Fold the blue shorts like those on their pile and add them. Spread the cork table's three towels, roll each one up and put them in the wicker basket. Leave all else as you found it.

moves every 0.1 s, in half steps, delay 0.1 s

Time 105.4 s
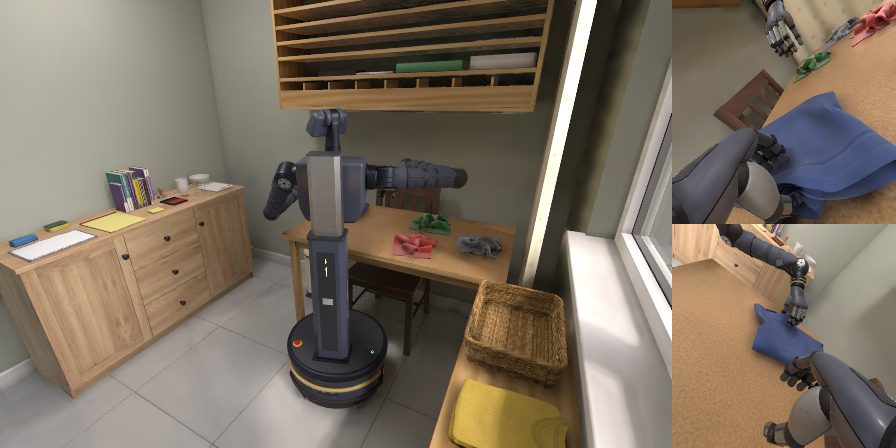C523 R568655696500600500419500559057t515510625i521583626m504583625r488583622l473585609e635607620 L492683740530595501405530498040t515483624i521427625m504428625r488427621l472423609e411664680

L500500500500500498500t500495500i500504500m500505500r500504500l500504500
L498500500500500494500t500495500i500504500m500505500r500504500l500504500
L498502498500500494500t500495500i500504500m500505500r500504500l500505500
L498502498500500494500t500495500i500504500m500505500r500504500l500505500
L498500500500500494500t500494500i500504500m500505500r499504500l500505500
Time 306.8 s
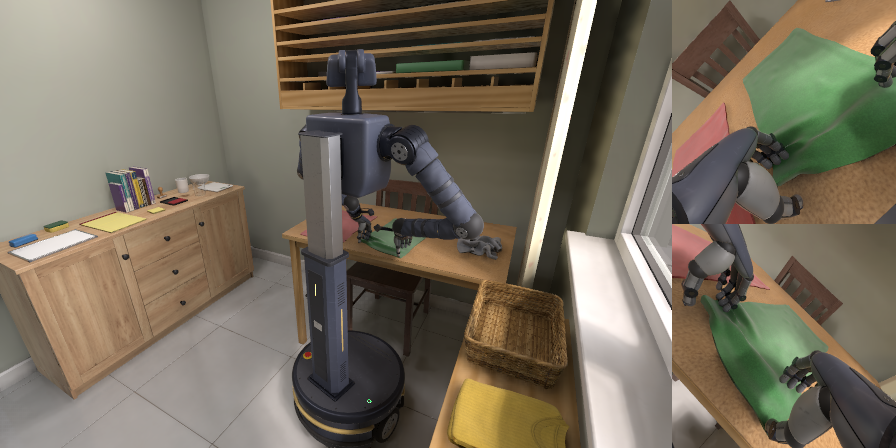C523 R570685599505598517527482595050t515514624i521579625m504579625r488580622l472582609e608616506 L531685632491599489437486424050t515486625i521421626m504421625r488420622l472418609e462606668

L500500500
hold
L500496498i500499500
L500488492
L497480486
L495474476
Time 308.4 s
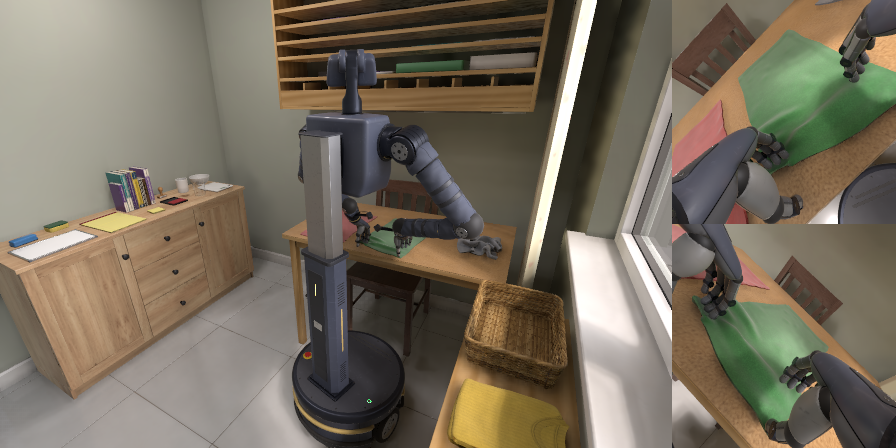C523 R570685599505598517527482595050t515514624i521579625m504579625r488580622l472582609e608616506 L528685622491599489437486424051t515486625i521420625m504420625r488420622l472418609e463610664

L483502485
L485500485
L485502485
L483502485
L483502485i500502500m500501500
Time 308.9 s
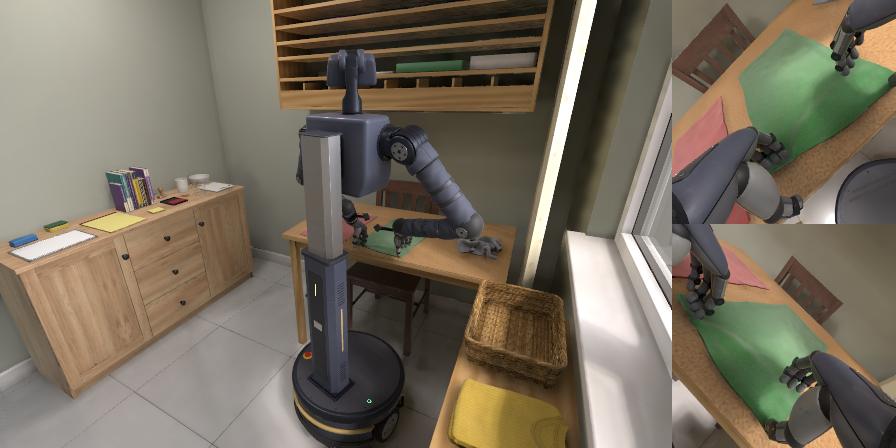C523 R570685599505598517527482595050t515514624i521579625m504579625r488580622l472582609e608616506 L524685618491599489437486424051t515486625i521420625m504420625r488420622l472418609e461611662

L483502485
L487502487
Rt501500500 L492502492
Lm500502500
hold
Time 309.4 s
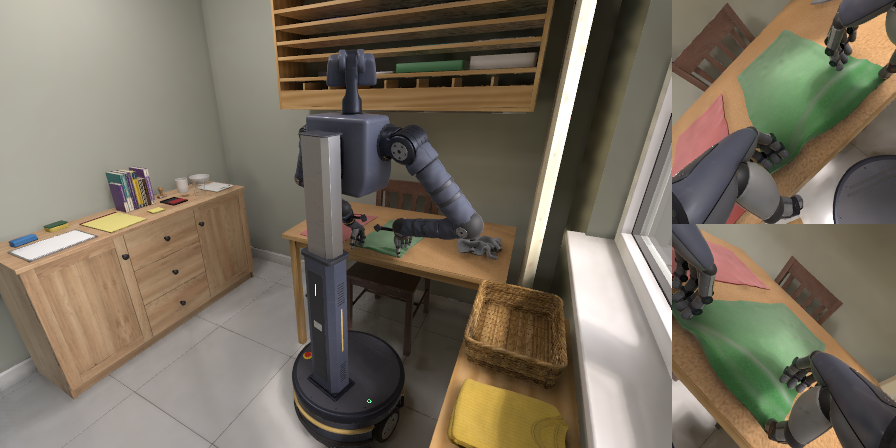C523 R570685599505598517527482595050t515514624i521579625m504579625r488580622l472582609e608616506 L522685615491599489437486424051t515486625i521420625m504420625r488420622l472418609e459612661

Li500503500
L498500498
R498504498t499500500 L498496498m499501500
R498504496 L500492500
R496502494 L500490500
R496502490 L500488500e504496508
R493502488t500498500 L500488502i500499500m501499500
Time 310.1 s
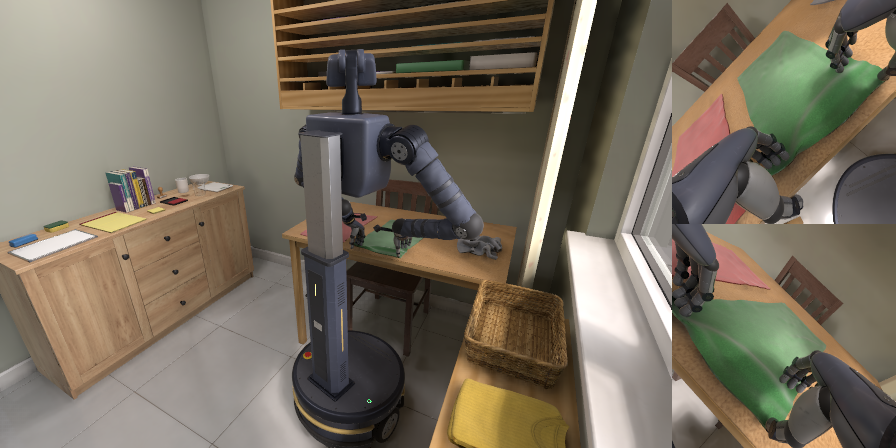C523 R570685599505598517527482595049t515516624i521579625m504579625r488580622l472582609e607616506 L521684615491599489437486424049t515486625i521422626m503421625r488420622l472418609e459612661

R494500490 L502488502i500498500
R496494494 L500488500
R500484498t501497500 L500486500
R502472500 L500480500
R502464502t501500500 L500476500
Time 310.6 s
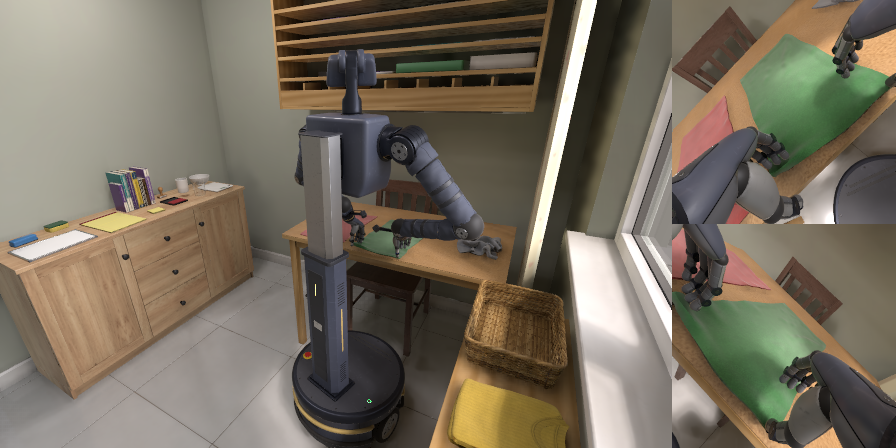C523 R568684596505598517527483595050t515514624i521579625m504579625r488580622l472582609e607616504 L521681615491599489437486424050t515486625i521421626m504421625r488420622l472418609e459611662

R500458502t500501500e516488503 L500472500
R500462500 L500472500
R500480500
L500496500
hold
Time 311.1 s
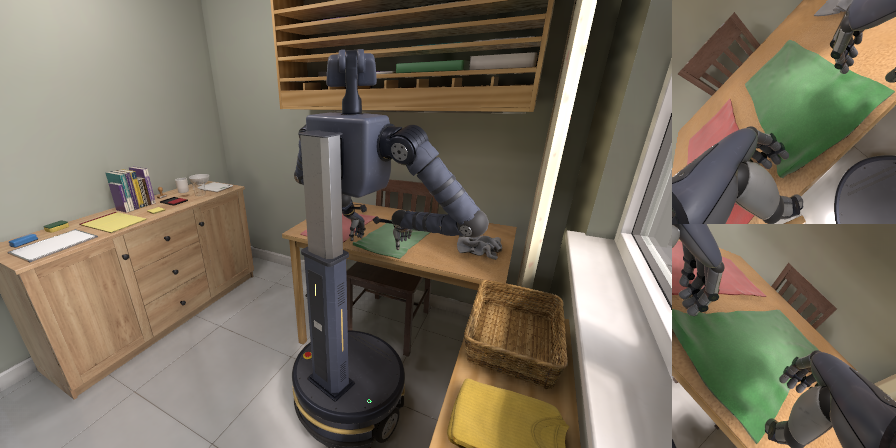C523 R569675597505598517527482595050t515514624i521579625m504579625r488580622l472582609e610614504 L521674615491599489437486424050t515486625i521421625m504420625r488420622l472418609e459610663

hold
R529492521498494502500 L533494512502498498500
R560486543496488502500 L565488525504494498500e548510506
R577484552496486500500 L580484532504490498500e560510505
R577486552496486500500 L580484532504490498500e556508503
R573484550496488500500 L578484530506492498500e554508499
